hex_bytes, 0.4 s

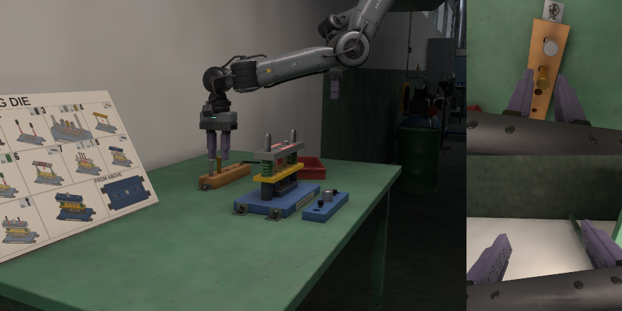R 415 93 1868, 0 100 0, -27 0 -96, 94. L -41 229 1253, 0 100 0, -89 0 46, 30. Base. Camera 1160, 0 18 98, 100 0 0

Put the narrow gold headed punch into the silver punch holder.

8008008008008008000007FE7FC801800800800F7B800800800
